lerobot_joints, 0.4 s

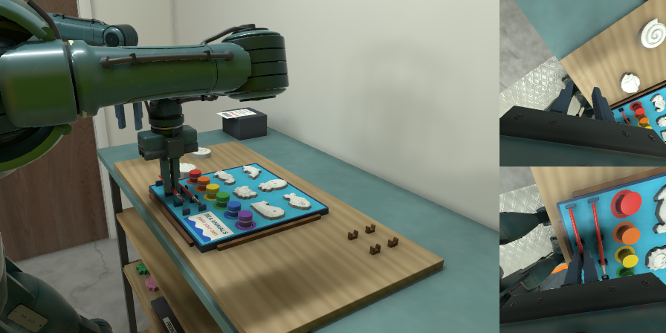R joints 91 5 -105 103 -92 76 9, 336 54 66, 0 0 -100, 100 0 0, 6. L joints 115 79 -118 131 91 -84 96, 329 310 135, 0 0 -100, 71 -71 0, 35. Torso joints 393. Base. Camera 71 -710 431, 48 80 -38, 86 -51 1
{"right_j1.pos": 91.1, "right_j2.pos": 4.8, "right_j3.pos": -104.6, "right_j4.pos": 103.5, "right_j5.pos": -92.4, "right_j6.pos": 75.7, "right_j7.pos": 8.8, "right_grip.pos": 6, "left_j1.pos": 114.6, "left_j2.pos": 78.8, "left_j3.pos": -117.5, "left_j4.pos": 130.9, "left_j5.pos": 91.2, "left_j6.pos": -84.3, "left_j7.pos": 96.1, "left_grip.pos": 32, "t1.pos": 393.1, "forward.pos": 0.0, "left.pos": 0.0, "turn_left.pos": 0.0}

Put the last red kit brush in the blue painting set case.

{"right_j1.pos": 90.8, "right_j2.pos": 4.8, "right_j3.pos": -105.0, "right_j4.pos": 103.3, "right_j5.pos": -92.8, "right_j6.pos": 75.4, "right_j7.pos": 8.8, "right_grip.pos": 0, "left_j1.pos": 114.6, "left_j2.pos": 78.8, "left_j3.pos": -117.5, "left_j4.pos": 130.9, "left_j5.pos": 91.2, "left_j6.pos": -84.3, "left_j7.pos": 96.1, "left_grip.pos": 32, "t1.pos": 393.1, "forward.pos": -0.1, "left.pos": 0.0, "turn_left.pos": 0.0}
